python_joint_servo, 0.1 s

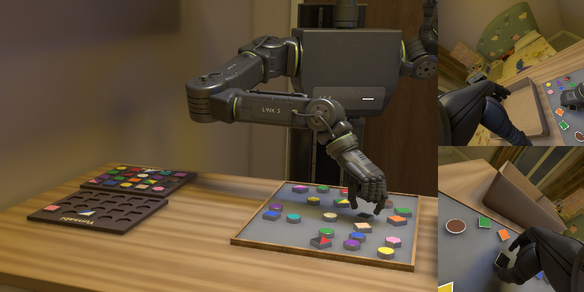R joints 71 39 -80 99 66 -54 16, 553 -73 37, 0 0 -100, 70 71 0, 22, tips 13 15 104, 13 63 105, 6 36 62, -8 34 55, -18 33 50. L joints 145 24 -115 95 106 -72 65, 510 56 373, 0 0 -100, -100 0 0, 81, tips 13 10 103, 18 -89 104, 3 -90 105, -11 -90 102, -24 -88 86. Torso joints 619. Base. Camera 1631 -426 415, -97 5 -23, 5 100 1
right.servo_j([1.246, 0.688, -1.400, 1.726, 1.147, -0.944, 0.277])
right.gripper.move(0.022)
right.move_thumb(0.013, 0.015, 0.104)
right.move_index(0.013, 0.063, 0.105)
right.move_middle(0.006, 0.036, 0.062)
right.move_ring(-0.008, 0.034, 0.055)
right.move_little(-0.018, 0.033, 0.050)
left.servo_j([2.536, 0.418, -2.006, 1.666, 1.844, -1.255, 1.140])
left.gripper.move(0.081)
left.move_thumb(0.013, 0.010, 0.103)
left.move_index(0.018, -0.089, 0.104)
left.move_middle(0.003, -0.090, 0.105)
left.move_ring(-0.011, -0.090, 0.102)
left.move_little(-0.024, -0.088, 0.086)
torso.move(0.619)
base.move(0.000, 0.000, 0.000)

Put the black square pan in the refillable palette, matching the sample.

right.servo_j([1.246, 0.683, -1.401, 1.721, 1.148, -0.945, 0.272])
right.move_thumb(0.013, 0.016, 0.104)
